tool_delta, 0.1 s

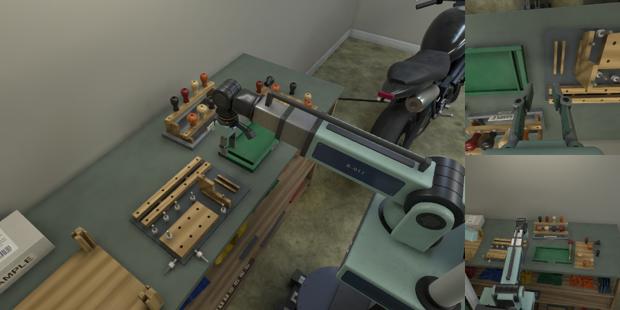R -19 719 693, 0 100 1, -60 1 -80, 34. Base. Camera 1732, -1 74 68, 100 1 0

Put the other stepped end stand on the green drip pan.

R507576501499501500500 B500500500
